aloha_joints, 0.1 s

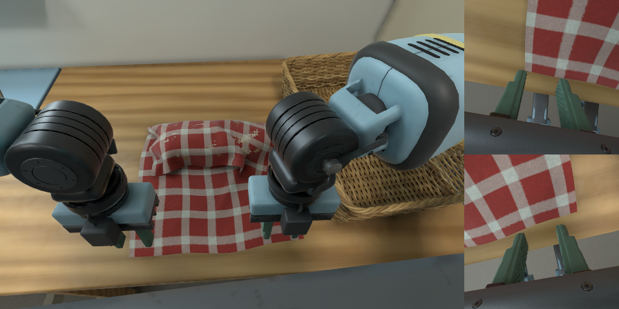R joints 127 32 -101 134 -82 79 -76, 305 -100 52, -17 0 -99, -8 -100 1, 36. L joints 136 38 -111 135 101 -73 87, 317 142 51, -18 1 -98, -7 -100 0, 36. Torso joints 350. Base. Camera 204 -8 439, 56 -6 -83, -11 -99 0
[2.380, 0.665, -1.945, 2.351, 1.763, -1.280, 1.518, 0.33, 2.219, 0.559, -1.765, 2.335, -1.431, 1.376, -1.321, 0.32, 0.350, 0.000, 0.000, 0.000]

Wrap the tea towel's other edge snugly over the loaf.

[2.393, 0.644, -1.983, 2.395, 1.673, -1.236, 1.594, 0.33, 2.231, 0.567, -1.803, 2.377, -1.515, 1.354, -1.280, 0.32, 0.351, 0.000, 0.000, 0.000]
